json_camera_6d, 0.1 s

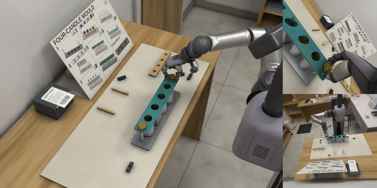R 126 -71 1375, 1 70 72, -95 -22 23, 22, tips 11 22 104, 20 56 105, 6 57 105, -9 34 50. Base. Camera 1063, 0 -69 -72
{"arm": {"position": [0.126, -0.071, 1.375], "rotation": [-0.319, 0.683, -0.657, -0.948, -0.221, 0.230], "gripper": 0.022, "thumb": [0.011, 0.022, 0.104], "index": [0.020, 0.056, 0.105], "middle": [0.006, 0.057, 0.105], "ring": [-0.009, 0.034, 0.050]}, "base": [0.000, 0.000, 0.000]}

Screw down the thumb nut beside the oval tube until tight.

{"arm": {"position": [0.126, -0.071, 1.375], "rotation": [-0.815, 0.417, -0.402, -0.579, -0.587, 0.566], "gripper": 0.007, "thumb": [0.016, 0.047, 0.095], "index": [0.018, 0.043, 0.101], "middle": [0.005, 0.043, 0.100], "ring": [-0.009, 0.035, 0.049]}, "base": [0.000, 0.000, 0.000]}
